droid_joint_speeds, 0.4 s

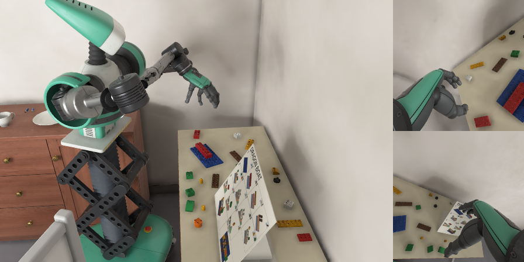R joints 114 22 -88 111 -106 92 -91, 428 41 1137, 0 0 -100, 100 0 0, 96, tips 15 -12 123, 21 106 124, 4 106 125, -13 107 122, -28 104 102. L joints -37 51 42 132 45 -72 33, 361 436 943, 1 -1 -100, -94 -33 0, 50, tips 15 -14 124, 24 -79 126, 6 -79 125, -10 -41 66, -21 -39 60. Torso joints 290. Base. Camera 719 -1123 1700, -23 84 -50, 97 25 -2

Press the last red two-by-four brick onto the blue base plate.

[0.00, -0.01, 0.00, -0.01, 0.00, 0.00, 0.00, 0.00, 0.000, 0.000, 0.000, 0.000, 0.000, 0.000, 0.000, 0.000, 0.000, 0.000, 0.000, 0.000, 0.000, 0.000, 0.000, -0.43, -0.57, 0.08, -0.03, 0.05, 0.53, -0.73, 0.48, 0.000, 0.000, 0.000, 0.000, 0.000, 0.000, 0.000, 0.000, 0.000, 0.000, 0.000, 0.000, 0.000, 0.000, 0.000, -0.001, 0.000, 0.000, 0.000]
